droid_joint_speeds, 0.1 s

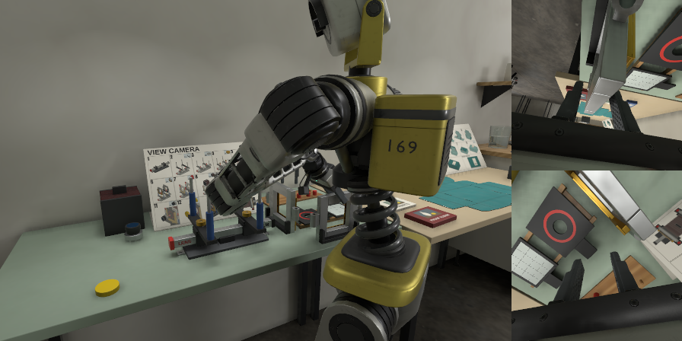R joints 95 71 -110 114 -95 75 -76, 380 -320 142, 0 0 -100, 87 50 0, 40. L joints 50 -12 -87 96 -118 65 163, 164 -258 136, -30 -57 -76, 88 -47 0, 40. Torso joints 467. Base. Camera -161 613 450, 58 -78 -24, -80 -60 -1

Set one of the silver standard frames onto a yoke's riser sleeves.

[0.00, 0.00, 0.00, 0.00, 0.00, 0.00, 0.00, 0.64, 0.02, -0.02, -0.01, -0.05, 0.04, 0.01, -0.06, 0.64, 0.000, 0.000, 0.000, 0.00]
